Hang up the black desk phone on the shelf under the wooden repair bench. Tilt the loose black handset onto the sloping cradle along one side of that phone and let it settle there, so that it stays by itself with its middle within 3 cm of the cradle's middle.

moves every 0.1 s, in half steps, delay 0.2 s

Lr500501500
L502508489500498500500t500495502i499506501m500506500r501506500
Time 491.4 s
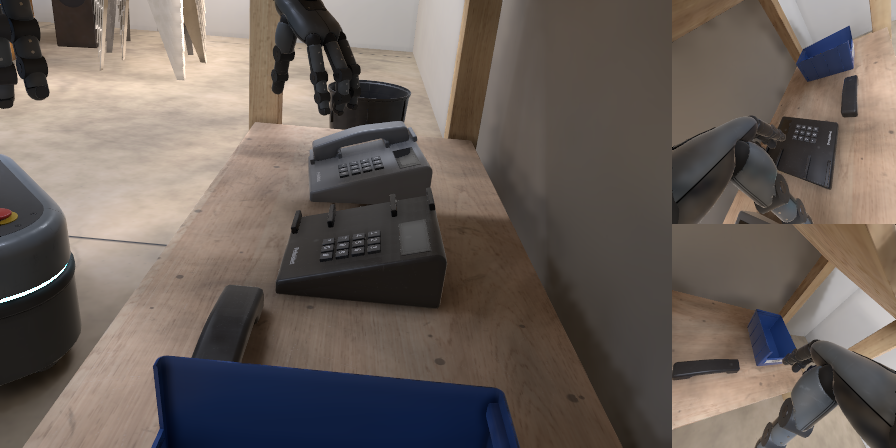C525 R439527370500600501566500425096t517487622i529606624m506607625r482607621e352460335 L496548455500600500434500575096t517513622i529394623m506393625r482393621e414507534

L504520472498494500500t500489502i499511501m500512500r501512500
L501530449496488501500i499511501m500512500r501512500
L495536429496482503500i500505500m500510500r501510500
L491538418496476503500t500497500i500505500m500505500
L487538409494472501500t500497500m500503500
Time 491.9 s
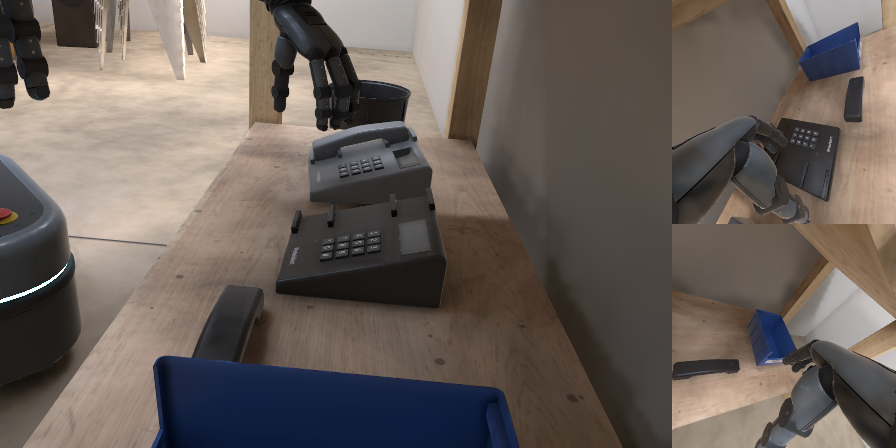C525 R439527370500600501566500425096t517487622i529606624m506607625r482607621e352460335 L496553447499600498429501571081t517503624i528405625m506405625r483405621e416511530

L482536406492468502500
L480532404493468504500t500499500i500501500
L478532405493468504500t500494500i500504500m500503500
L476532405494466501500t500499500i500501500m500501500
L474532405494466501500t500496500i500503500m500502500
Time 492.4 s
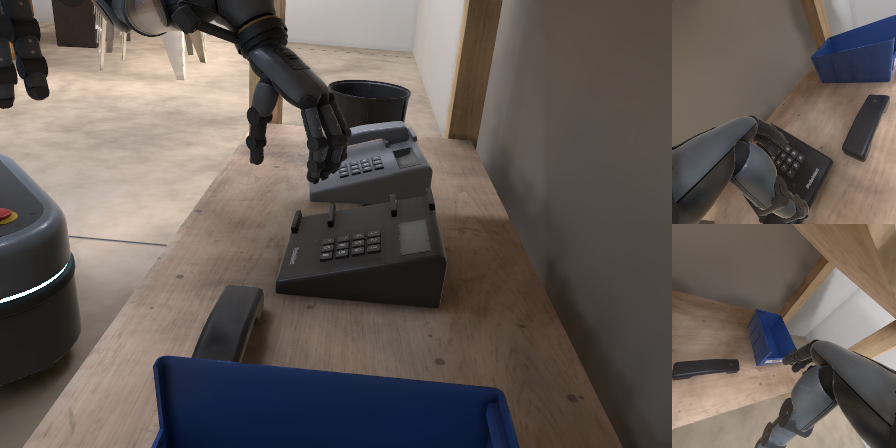C525 R439527370500600500566500425096t517487622i529606624m506607625r482607621e352460335 L492563422497600492413501549074t517499624i528409625m506408625r483409621e418526512

L474530405493468504500t500501500i500498500m500499500
L474532405493470504500
L474532405494470501500
L473532412496474501500e493508420
L476530423496482501500e512498442
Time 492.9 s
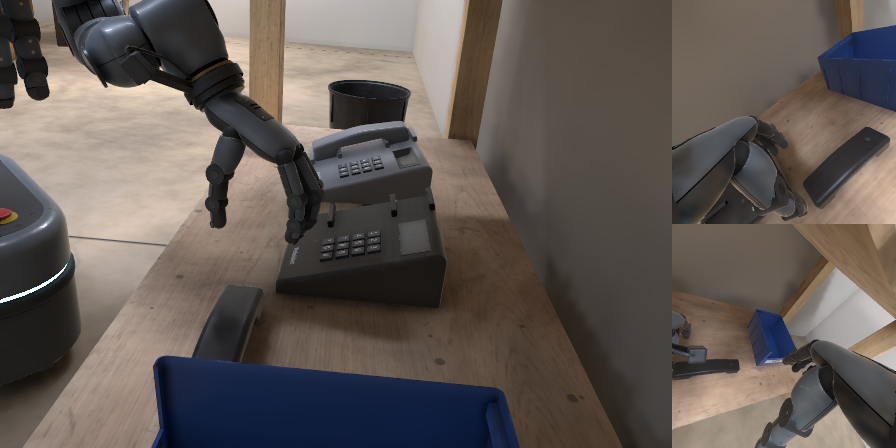C525 R439527370500600500566500425096t517487622i529606624m506607625r482607621e352460335 L485571396498599486402500520071t517497624i528410625m506409625r483409621e415536486

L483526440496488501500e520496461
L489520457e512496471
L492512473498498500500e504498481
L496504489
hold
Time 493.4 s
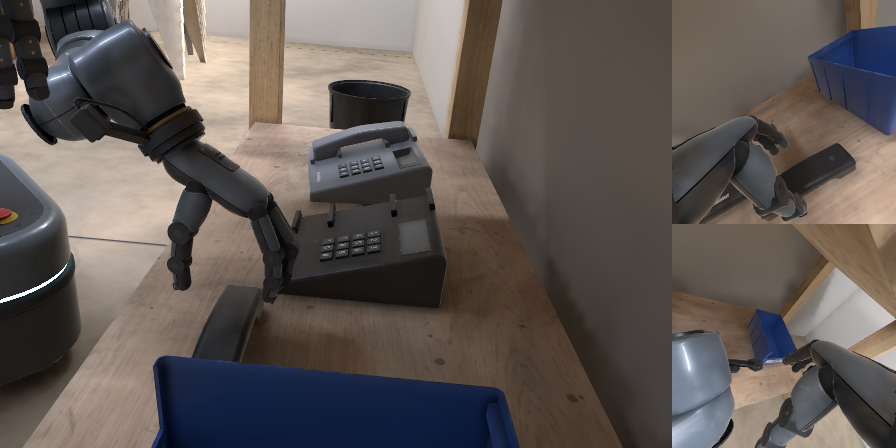C525 R439527370500600501566500425096t517487622i529606624m506607625r482607621e352460335 L481578379499599483400500507071t517497624i528409625m506409625r483409621e417537471

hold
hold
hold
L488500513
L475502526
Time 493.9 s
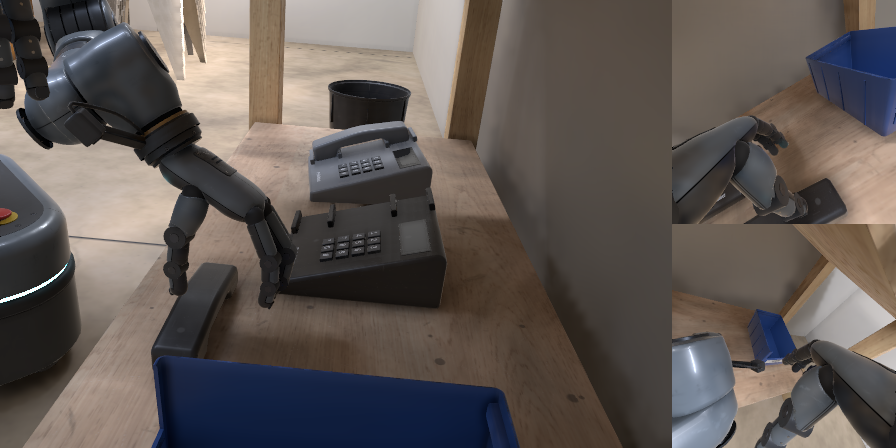C525 R439527370500600501566500425096t517487622i529606624m506607625r482607621e352460335 L480579378499598483400500507071t517497624i528409625m506409625r483409621e417537470

L464502534500502500500
L461502537
L464502532
L472500524
L486500513
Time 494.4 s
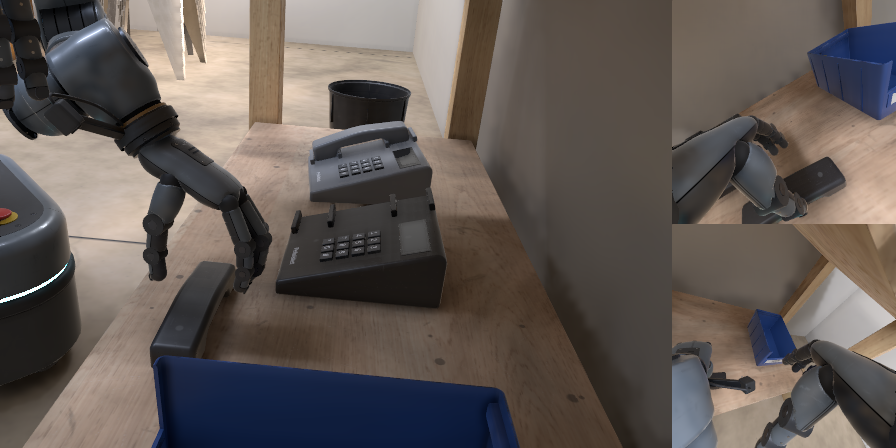C525 R439527370500600501566500425096t517487622i529606624m506607625r482607621e352460335 L473579385499598482400500508071t517497624i528409625m506409625r483409621e411538477

hold
hold
L500518502i500503500m500503500r500503500
L501534506502502502500t500497500i500505500m500505500r500505500
L501544506m500505500
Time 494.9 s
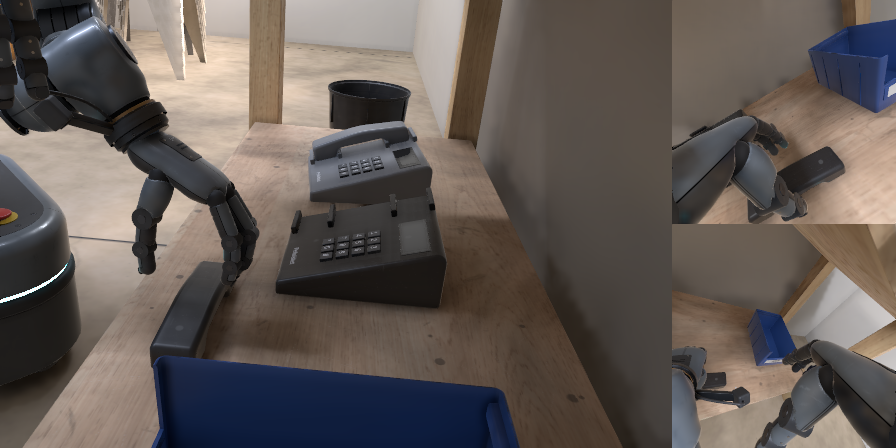C525 R439527370500600501566500425096t517487622i529606624m506607625r482607621e352460335 L470579388499598482400500508071t517497624i528409625m506409625r483409621e408538481

L503542504500500500500i500505500m500505500r500505500
L500534502t500497500i500505500m500505500r500505500e505500503
L498524500i500505500m500505500r500505500
L500512500t500497500i500505500m500505500r500505500
Li500505500m500505500r500505500
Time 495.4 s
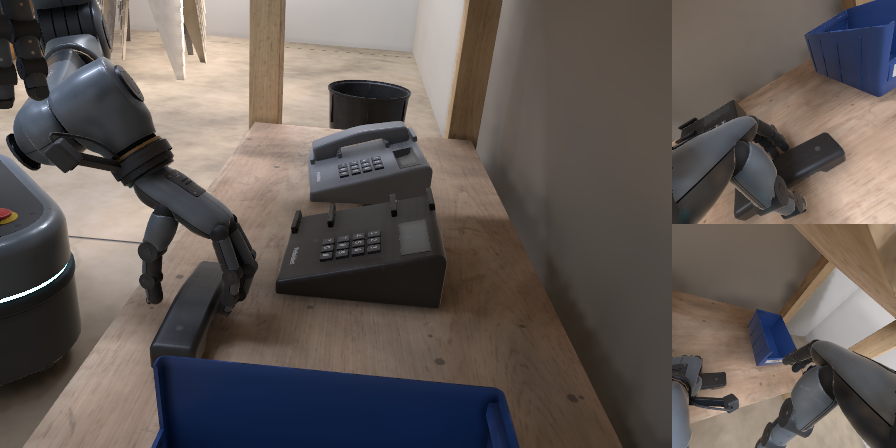C525 R439527370500600501566500425096t517487622i529606624m506607625r482607621e352460335 L470590389498599483400500509060t517494624i527417625m506417625r484416621e408538481

Lt500497500i500505500m500505500r500505500
Lt500497500i500505500m500505500r500505500
Lt500497500i500505500m500505500r500505500
Lt499497500i500499500m500499500r500505500
Lt499496500i500498500m500498500r500505500
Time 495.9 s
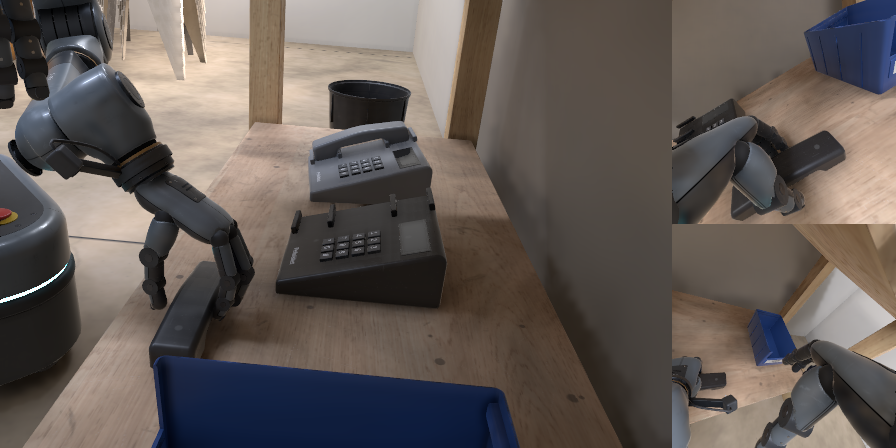C525 R439527370500600501566500425096t517487622i529606624m506607625r482607621e352460335 L470591389498599483400500509050t517490624i526424625m506424625r485424621e409538481

Lt500495500r500502500
Lt500495500r500500499
Lt500495500r500499500
Lt500494500
Lt500494500
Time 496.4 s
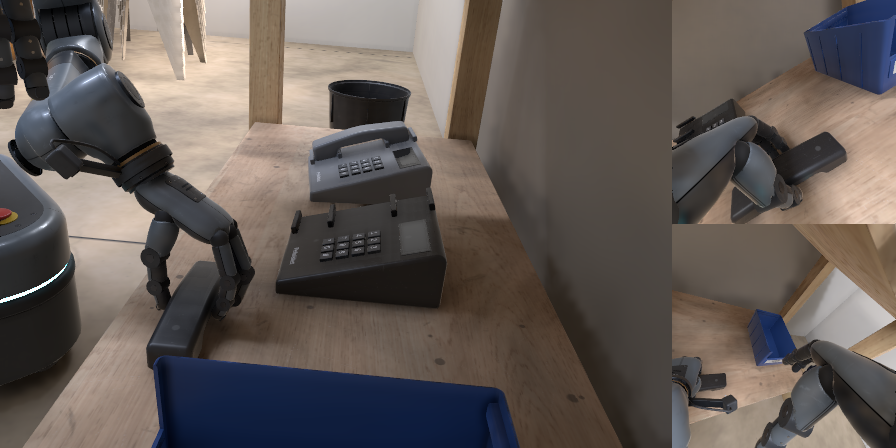C525 R439527370500600501566500425096t517487622i529606624m506607625r482607621e352460335 L470591389498599483400500509045t517484624i526423625m506423625r485427621e409538481

Lt500494500
Lt501492498i500505499m500503499r500502500
Lt502479494i499512498m500507498r500504499
L500494502t503468489i498519496m500510498r500506499
L503476505500498500500t503467488i498519496m500509498
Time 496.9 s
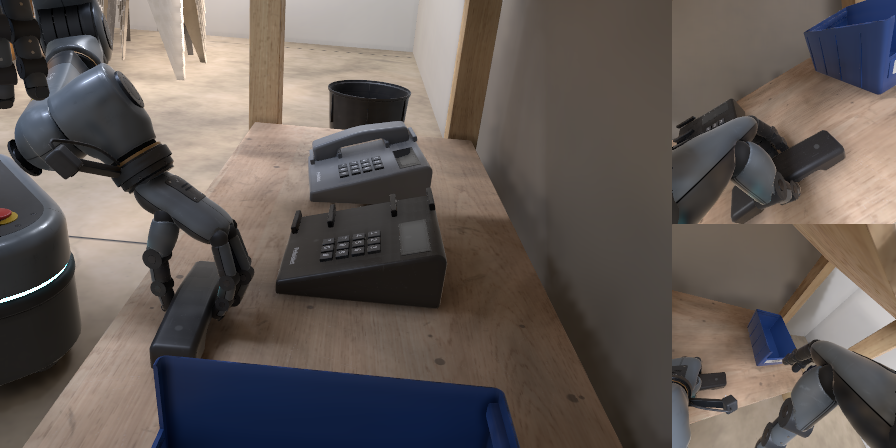C525 R439527370500600501566500425096t517487622i529606624m506607625r482607621e352460335 L470591389498599483400500509037t517478624i526424624m506424624r485426621e409538481

L508458511500494500500t503467488i498521495m500511498r500506499
L517450523498484498500
L525448533495472497500r501507498e493500506
L531454542495464495500t503466487m500510497e500498508
L532464544495462495500e511496512
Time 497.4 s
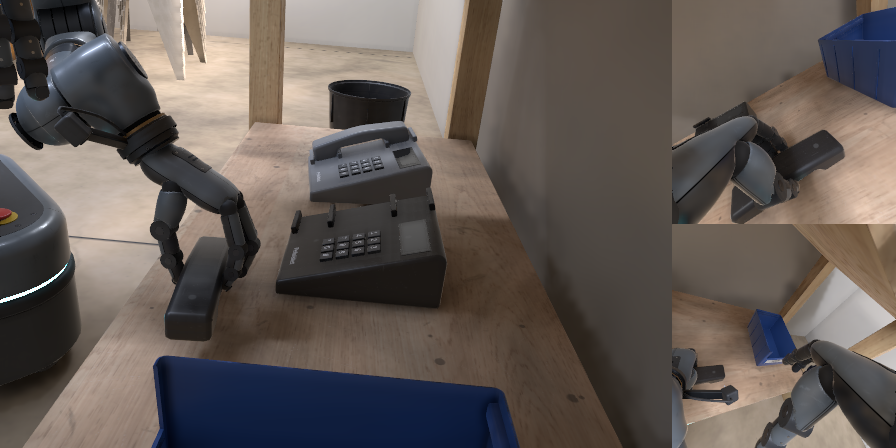C525 R439527370500600501566500425096t517487622i529606624m506607625r482607621e352460335 L473582392500598482400500500034t517476623i526426624m506426625r485427621e408538482

L532472544495462495500e508498507
L533478542495462495500e497502496
L531482542495462495500e492502491
L531486540497462495500e503500495
L531488539497462495500e514498497
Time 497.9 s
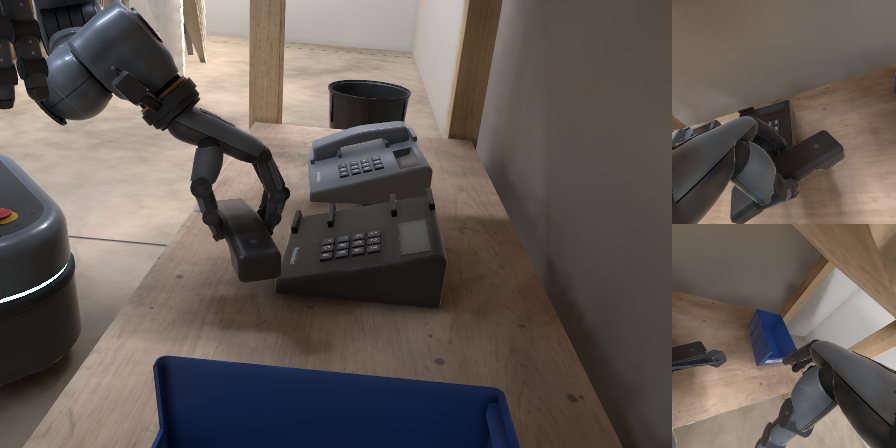C525 R439527370500600501566500425096t517487622i529606624m506607625r482607621e352460335 L482574404512597479406504465034t517476623i526426624m506426624r485427621e408538484

L531490539494460493500e514498497
L531490539494462493500e506500491
L531492539495462495500e503502483
L531494539495462495500e507500484
L531494539495462495500e516498490
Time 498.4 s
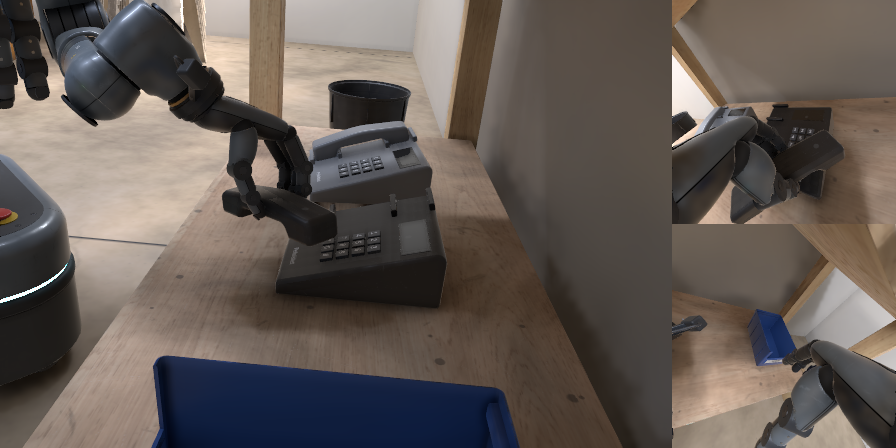C525 R439527370500600501566500425096t517487622i529606624m506607625r482607621e352460335 L490571415525595481425506434034t517476623i526426624m506426624r485427621e409538483

L531496540495462495500e523496493
L533498540495462495500e520496488
L535498542495462495500e514498481
L535498542495462495500e514498479
L536502546495462495500
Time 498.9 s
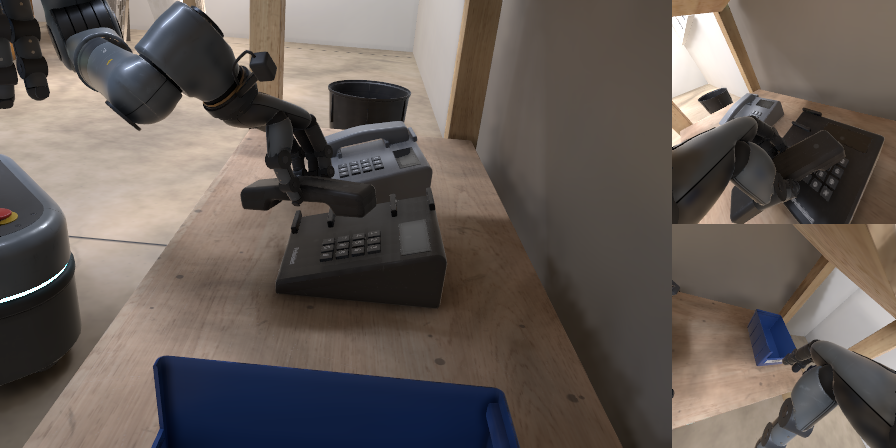C525 R439527370500600501566500425096t517487622i529606624m506607625r482607621e352460335 L499570426535593486453505412034t517476623i526426624m506426624r485427621e413538480

L540504547495462495500
L540508547495466495500
L539510541497472496500
L534510536497480496500
L527508529500488498500
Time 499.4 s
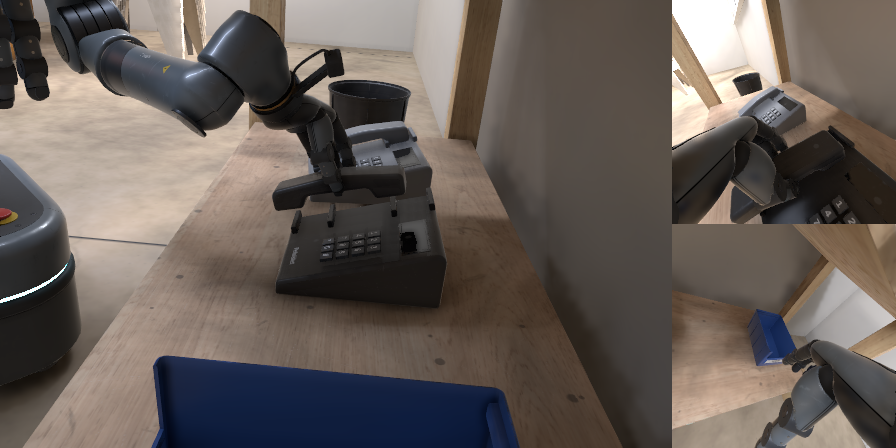C525 R439527370500600501566500425096t517487622i529606624m506607625r482607621e352460335 L510572439542591495485501401034t517476623i526426624m506426624r485427621e417537474

L513504516
L505500503500500500500
L500498500
hold
L500500500
L504502499
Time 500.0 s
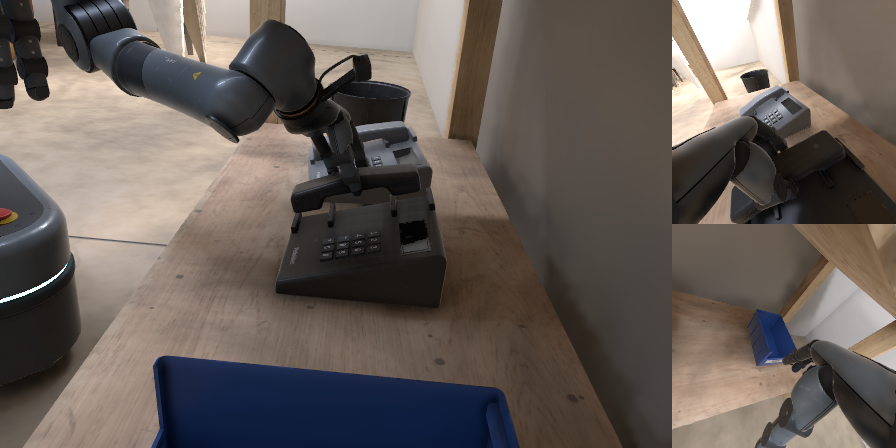C525 R439527370500600501566500425096t517487622i529606624m506607625r482607621e352460335 L514574444543590497493501400034t517476623i526426624m506426624r485427621e420536473

L507504496500500502500
L507506496
L508506498500502502500
L506506499
L504508499t504466488m500510497r500505499
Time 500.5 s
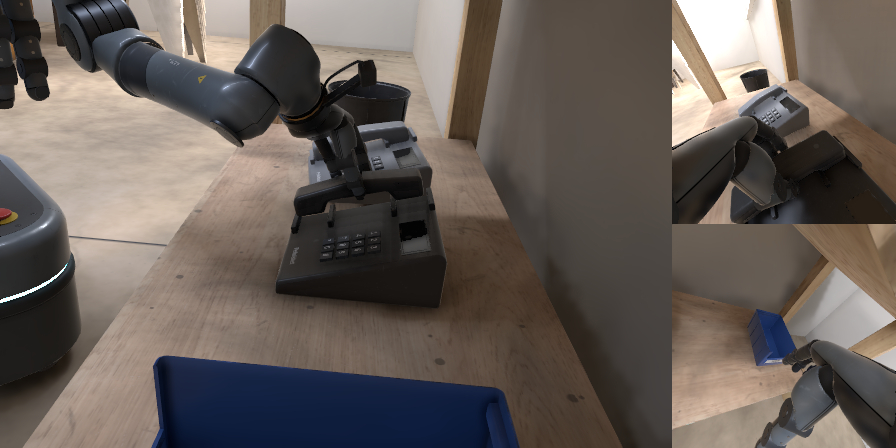C525 R439527370500600501566500425096t517487622i529606624m506607625r482607621e352460335 L516575443542591497492501400034t517476623i526426624m506426624r485427621e421535472

L502510500
L502508500
L502508500
L504508499
L504508499
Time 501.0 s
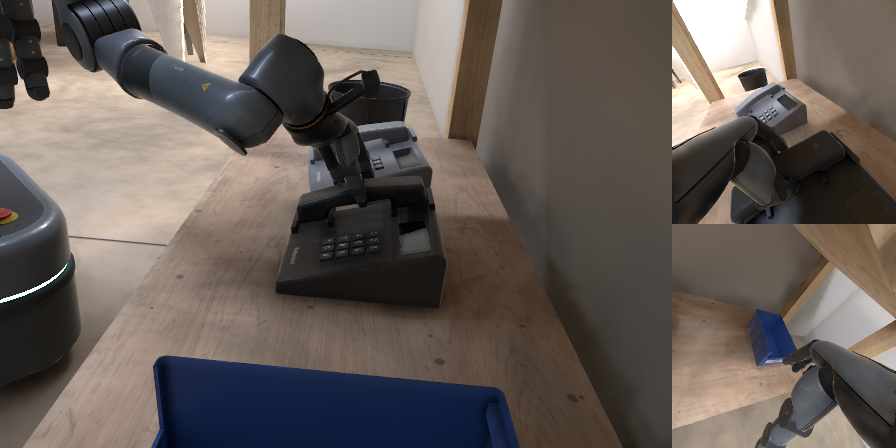C525 R439527370500600501566500425096t517487622i529606624m506607625r482607621e352460335 L517577443542591497492501400034t517476623i526426624m506426624r485427621e422535472

L502508500
L500498500
hold
hold
hold
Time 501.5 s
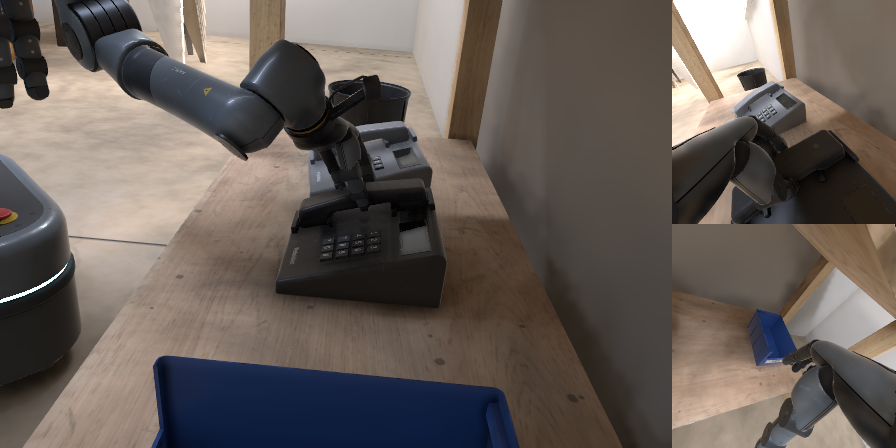C525 R439527370500600501566500425096t517487622i529606624m506607625r482607621e352460335 L517579443542591497492501400034t517476623i526426624m506426624r485427621e423535471

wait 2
Lt504468489i499519496
L498500502t502484496i499509498m500505498r500503500
Lt500501500i500499500m500500501r500499500
Lm500499500
L500500498t500501500i500498500m500498500r500498500
Lt500501500i500498500m500498500r500498500
Lt500502500i500497500m500497500r500496500
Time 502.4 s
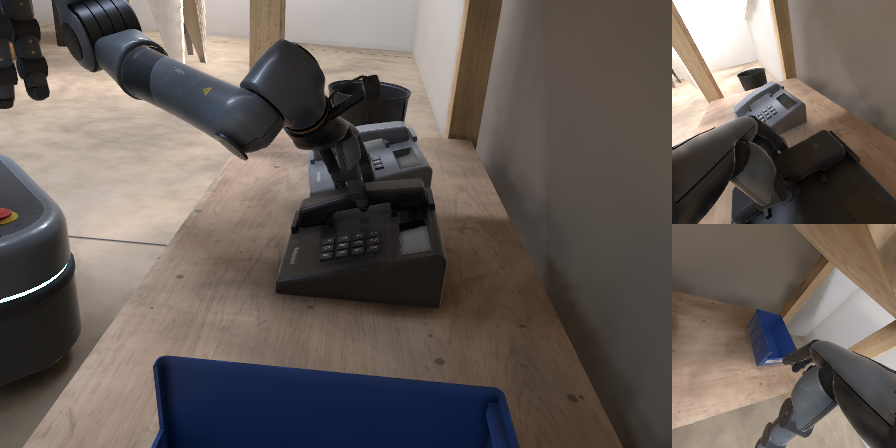C525 R439527370500600501566500425096t517487622i529606624m506607625r482607621e352460335 L517579443542591497492501400038t517479624i526425624m506425625r485426621e422535471

L500500500t500511500i501491500m500491500r499492500
Li501491500
Lt500508500i500495500m500495500r500496500
Li500501500m500501500
L496488501m500502500
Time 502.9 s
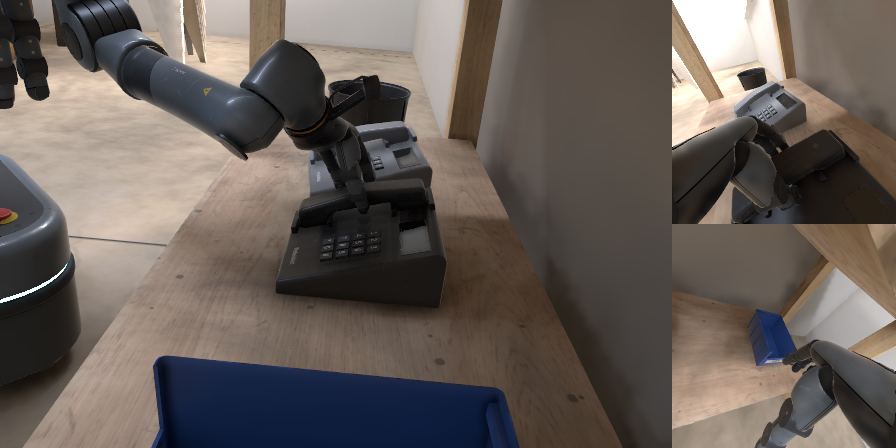C525 R439527370500600501566500425096t517487622i529606624m506607625r482607621e352460335 L517579443542591497492501400054t517487624i527416625m506417625r484418621e422535471

L488470502
L477450507
L464436514t500499500
L448436525
L436444534
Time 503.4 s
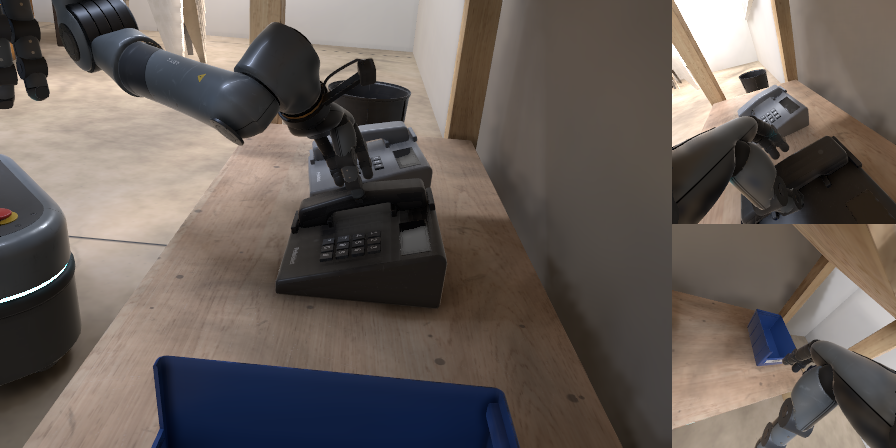C525 R439527370500600501566500425096t517487622i529606624m506607625r482607621e352460335 L516574443542591497492501400056t517490624i527417625m506417625r484417621e421536473

L434458538e454508542
L437472540e454506542
L448486535e458504535
L461494527e467502525
L475498516
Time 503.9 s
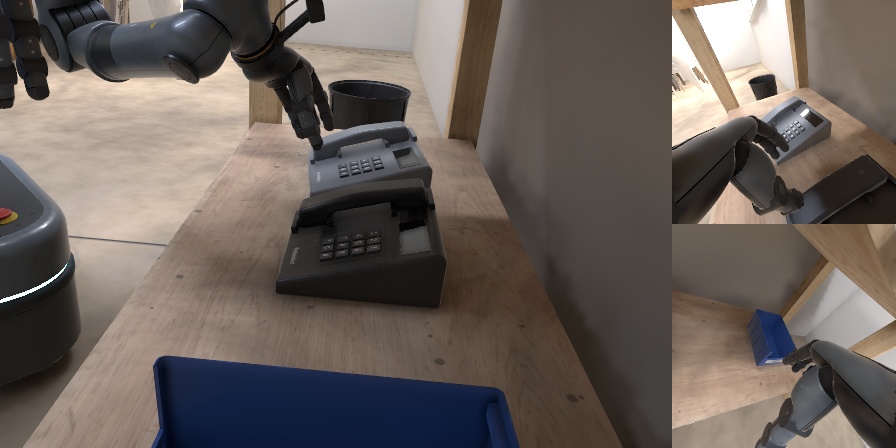C525 R439527370500600501566500425096t517487622i529606624m506607625r482607621e352460335 L499559452542591497492500400055t517489624i527417625m506417625r484417621e409538482

L489500506
hold
hold
hold
hold
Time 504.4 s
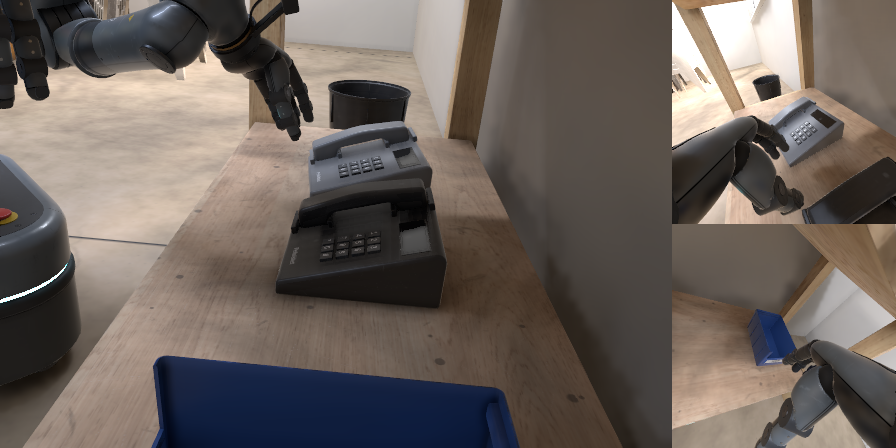C525 R439527370500600501566500425096t517487622i529606624m506607625r482607621e352460335 L493559456542591497492501400055t517489624i527417625m506417625r484417621e403538486

hold
hold
hold
hold
hold
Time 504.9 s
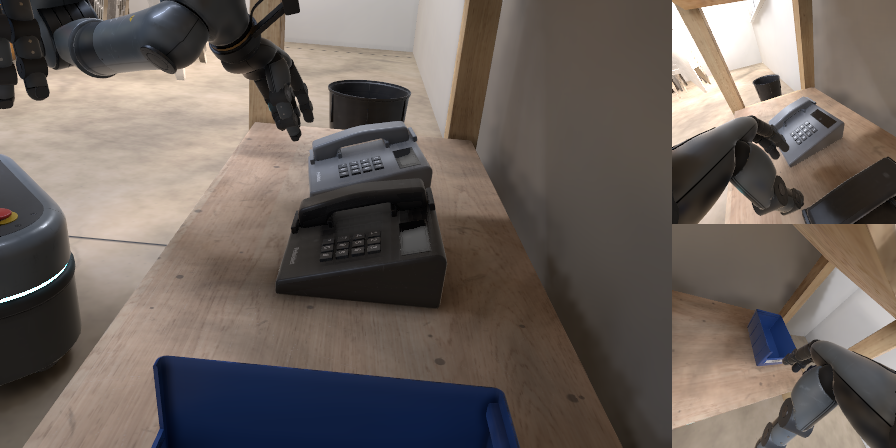C525 R439527370500600501566500425096t517487622i529606624m506607625r482607621e352460335 L493559456542591497492501400055t517489624i527417625m506417625r484417621e403538486

hold
hold
hold
hold
hold
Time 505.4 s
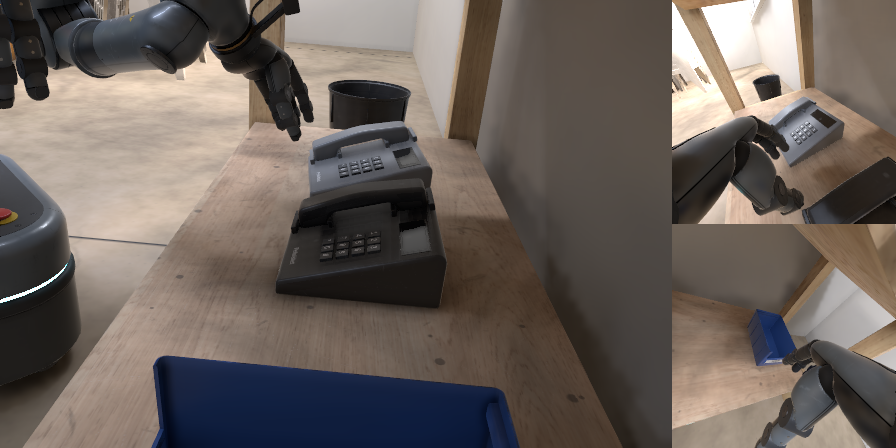C525 R439527370500600501566500425096t517487622i529606624m506607625r482607621e352460335 L493559456542591497492501400055t517489624i527417625m506417625r484417621e403538486

done
